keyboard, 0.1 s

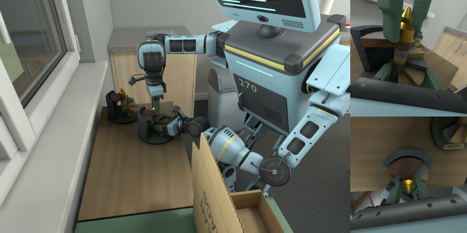R -81 511 810, 1 100 0, -31 0 95, 38. L -71 593 831, -79 27 55, 58 0 82, 72. Base. Camera 639, 0 56 83, 100 0 0

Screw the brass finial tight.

R> q12 L> x10
